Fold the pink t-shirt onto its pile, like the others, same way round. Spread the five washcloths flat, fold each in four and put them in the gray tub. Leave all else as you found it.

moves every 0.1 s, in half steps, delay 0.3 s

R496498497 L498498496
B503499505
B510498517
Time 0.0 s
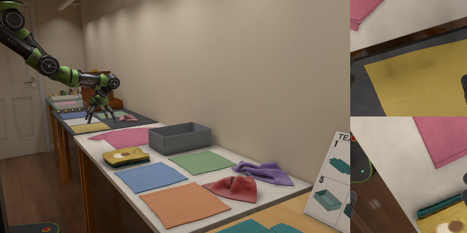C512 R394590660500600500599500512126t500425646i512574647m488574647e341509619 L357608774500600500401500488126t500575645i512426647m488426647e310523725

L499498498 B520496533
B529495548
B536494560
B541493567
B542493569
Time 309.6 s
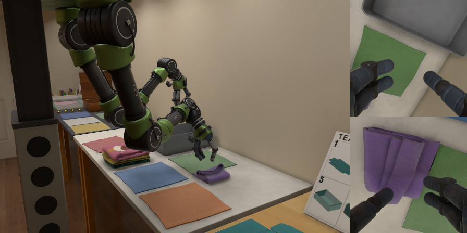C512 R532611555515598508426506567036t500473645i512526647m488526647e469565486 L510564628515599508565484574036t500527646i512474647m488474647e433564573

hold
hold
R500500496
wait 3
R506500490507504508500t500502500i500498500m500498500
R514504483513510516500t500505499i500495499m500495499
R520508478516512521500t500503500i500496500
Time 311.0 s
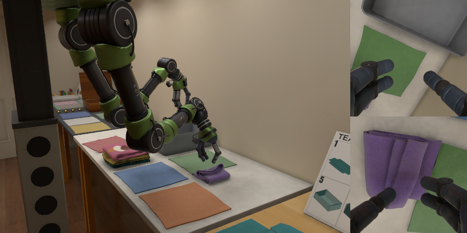C512 R535612552504599516432491573027t500477645i512522646m488521646e472566484 L510564628515599508565484574036t500527646i512474647m488474647e433565573

R522508477518514524500t500511496i500491497m500491497
R521508475518514524500t500503501i500496500m500496500
R521508475518514524500t500501502m500497501
R521510475517514523500t500499503i500499502m500499502
R522510477517514523500t500503501i500497501m500497501
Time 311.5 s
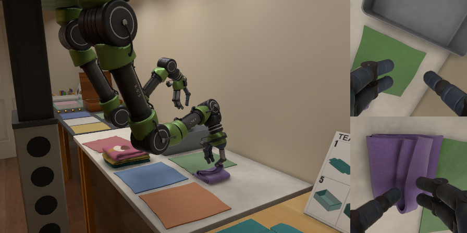C512 R539614547490595529443470577009t500487643i512514645m488513645e477565481 L510564628515599508565484574036t500527646i512474647m488474647e433565573

R520510478518514520500t500505500i500496500m500495500
R514520483512510514500t500505500i500495500m500495500
R506530490t500505500i500495500m500495500
R501538497t500504500i500495500m500496500
R499540498t500503499i500498499m500497499
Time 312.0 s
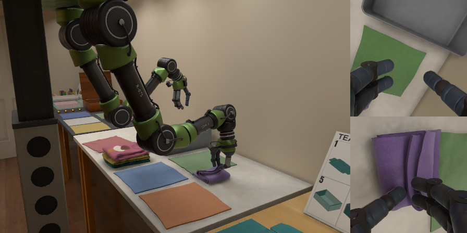C512 R544617543478588543458452577003t500490645i512510646m488509647e481565478 L510564628515599508565484574036t500527646i512474647m488474647e433565573

R497532499500500500500t500513493i500490495m500490495
R499520498t500523486i500482491m500481490
R499512498t500529480i500477487m500476486
R499510498t500526482
R499512498
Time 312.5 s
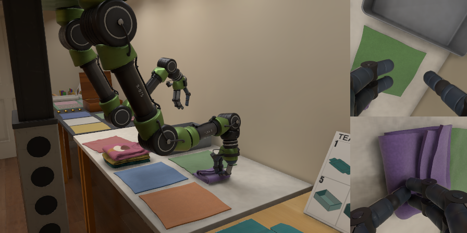C512 R544624542477587544460450577000t500497644i512504645m488503646e482565478 L510564628515599508565484574036t500527646i512474647m488474647e433565573

R497510499t500521485i500482489
R499508498
hold
hold
hold
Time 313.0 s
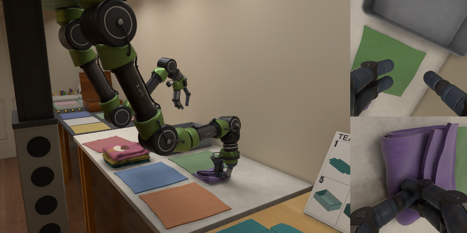C512 R544627542477586545460450577000t500502641i512500644m488500644e482565478 L510564628515599508565484574036t500527646i512474647m488474647e433564573

R495502498495500498500t500520486m500481489
R496500500491500496500t500513491i500488493m500488493
Rt500498500i500501500m500501499
Rt500487504i500509502m500510502
R497500499t500487504i500511503m500511503
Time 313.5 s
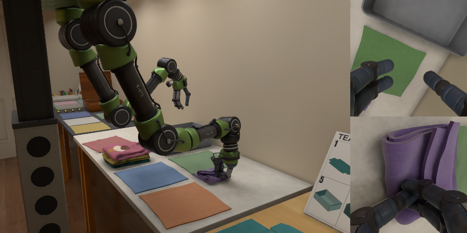C512 R544627542477587543459451577000t500502641i512500644m488500644e482565478 L510564628515599508565484574036t500527646i512474647m488474647e433565573

Ri500511503m500512503
R497498499497500499500t500486504i500513503m500514503
R497498499496500497500t500486503i500510501m500512501
R497500499490500494500t500484503m500509500
R497500499485500492500t500484503i500502500m500503500
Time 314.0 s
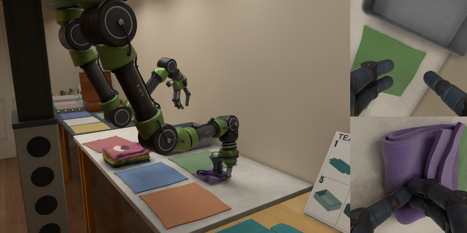C512 R544627543479589541459454578000t500493643i512511646m488510646e482564479 L510564628515599508565484574036t500527646i512474647m488474647e433564573

R496502500481500490500t500482503i500501500
R496502500482500492500t500481503i500503500m500502500
R496504500485500492500t500481502
R497506499485500494500t500482502i500504500m500504500
R497508499488500495500t500483502i500504500
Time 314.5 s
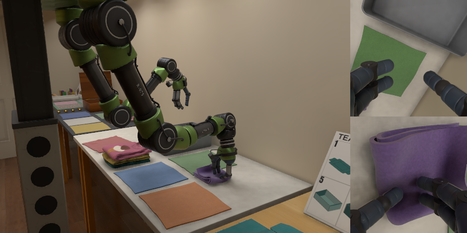C512 R544626543483593533457463582020t500482644i512518647m488519647e481564481 L510564628515599508565484574036t500527646i512474647m488474647e433564573

R498508496488500495500t500482501i500505500m500505500
R498508496491500496500t500483501i500505500
R498508496491500496500t500483501i500505500m500505500
R496508497494500497500t500485501i500504500m500504500
R496508497495500498500t500485501i500505500m500506500
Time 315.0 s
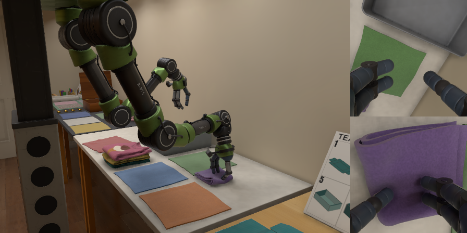C512 R544625544488596524455473585037t500470645i512524647m488524647e482563484 L510564628515599508565484574036t500527646i512474647m488474647e433564573

R498508496495500498500
R498508496t500486500i500506499m500506499
R498508496497500499500t500489500
R497508495497500499500t500488500i500506500m500505500
R497508495497500499500t500491500i500504500m500504500
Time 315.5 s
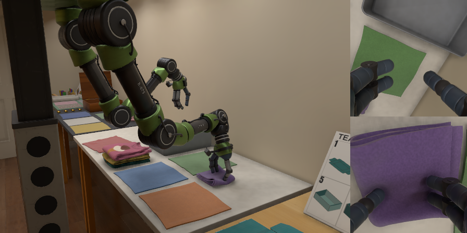C512 R544625544491598518454480587054t500460645i512531647m488531647e482562486 L510564628515599508565484574036t500527646i512474647m488474647e433564573

R496508497497500499500t500490500i500505500m500505500
R496508497497500499500t500492500i500504500m500504500
Rt500491500i500506500m500506500
R497508495498502501500t500493500
R497508495498502501500t500492500i500506500m500506500
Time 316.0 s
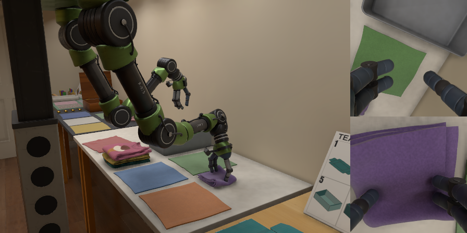C512 R544626544493599515454483587067t500453645i512538647m488538646e481562487 L510564628515599508565484574036t500527646i512474647m488474647e433564573

Ri500504500
R498506496500500500500t500491500i500505500m500505500
R498506496500500500500t500493500i500504500m500504500
R498506496500500500500t500491500i500505500m500505500
Ri500504500m500504500
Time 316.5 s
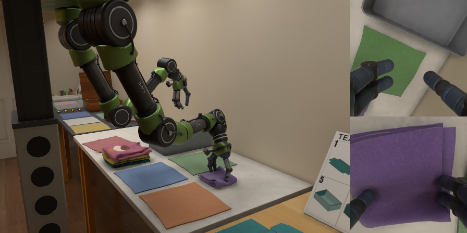C512 R543626544494599512454486588078t500449645i512545647m488545647e482561488 L510564628515599508565484574036t500527646i512474647m488474647e433564573

R498506496500500500500t500492500i500506500m500506500
hold
R498506496500500500500t500492500i500506500m500506500
hold
R498506496501500502500t500493499i500505500m500505500
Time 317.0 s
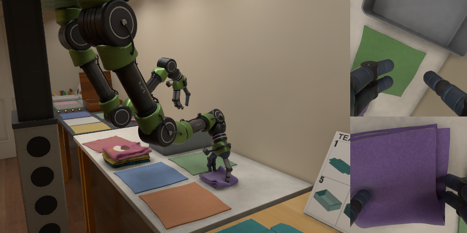C512 R543626544495599511454488588092t500442645i512551647m488551647e481561488 L510564628515599508565484574036t500527646i512474647m488474647e433564573

R497506499501500502500
hold
R498504496501500502500t500498500
R498504496t500500501
Rt500501501
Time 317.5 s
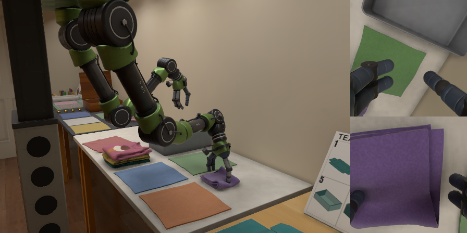C512 R543626544496599509454490588105t500436645i512558647m488558647e481561489 L510564628515599508565484574036t500527646i512474647m488474647e433564573

Rt500502501
Rt500503500
Rt500503500
Rt500504500
Rt500504501
R499496498t500505501
R497482499t500505501
R497470499t500505501
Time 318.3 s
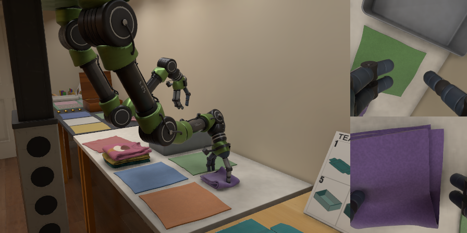C512 R543626544496600509454490588104t500437645i512558647m488558647e482561489 L510564628515599508565484574036t500527646i512474647m488474647e433564573

R499460498t500504501
R499452498501492497500t500504501i500498500m500498500
R498446501499480494500t500512501i500491501m500490501
R497442504498468488500t500503500i500496500m500495500
R498440505497462486500t500499499i500501500m500501500
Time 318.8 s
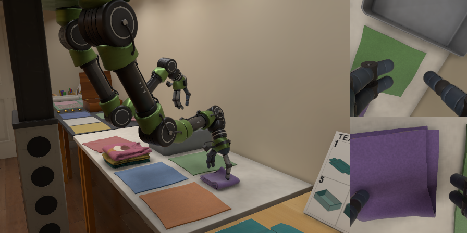C512 R543620544495599510453489588098t500443646i512558647m488558647e481561488 L510564628515599508565484574036t500527646i512474647m488474647e433565573

R500440504497460486500t500507499i500494500m500494500
R500440504497460486500t500501499i500498499m500498499
R500440504497460486500t500504500i500497500m500496500
R498440505497460486500t500502500i500496500m500496500
R498438505496460484500t500505500i500495500m500495500
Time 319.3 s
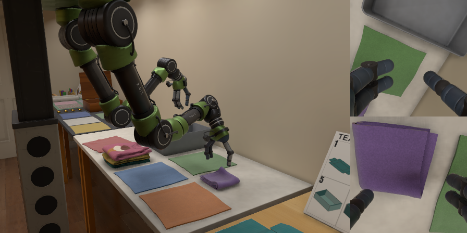C512 R544607545502600507431496572082t500451646i512551647m488550647e477563486 L510564628515599508565484574036t500527646i512474647m488474647e433565573

R498440505496460484500i500496500
R499450503498468488500t500503500i500496500m500496500
R499470503498480492500t500505500i500496500m500496500
Rt500514498i500490499m500490499
R499496498t500502500i500498500m500498500
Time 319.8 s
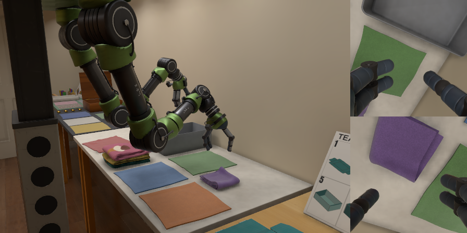C512 R544595547511599506413507549074t500455646i512546647m488545647e474565484 L510564628515599508565484574036t500527646i512474647m488474647e433565573

Rt500496500m500501500
hold
hold
R499506498 L499504498
R499520498m500501500e503518501 L499518498e500518500
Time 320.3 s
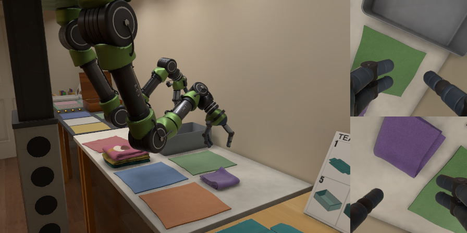C512 R544593547513599506412508546067t500457645i512542647m488542647e473565484 L510564628515599508565484574036t500527646i512474647m488474647e433564573

R499538498e503536501 L499536498e500536500
R499552498e503550501 L499552498e500550500
R499558498e500552500 L499558498e499554498
R499554498e500552500 L499554498e500552500
R498542496e504550503 L498542496e505550504
